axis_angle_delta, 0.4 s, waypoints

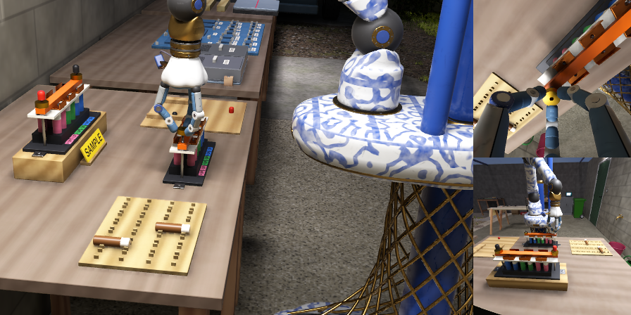R 455 220 123, 1 0 -100, -97 -25 -1, 20, tips 0 -18 145, 13 9 146, -17 9 146. Base. Camera 264 1389 557, 6 -92 -39, -99 -9 5

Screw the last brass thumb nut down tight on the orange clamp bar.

position: 0.0 0.0 -0.8; gripper: 0.5; thumb: 0.0 1.0 -0.5; index: -1.5 -0.7 -0.8; middle: 1.5 -0.7 -0.8
base: 0.0 0.0 0.0
